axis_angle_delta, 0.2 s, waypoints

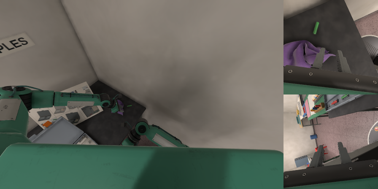R 166 127 213, -64 58 -50, 46 -23 -86, 36. L 517 183 89, 16 -39 -91, -93 -38 0, 30. Base. Camera 129 4 819, 60 1 -80, 2 -100 0

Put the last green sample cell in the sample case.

right position: 0.0 0.0 0.0
left position: 5.4 -2.5 -0.3; rotation: -0.29 -0.09 -0.95 5.3
base: 0.0 0.0 0.0
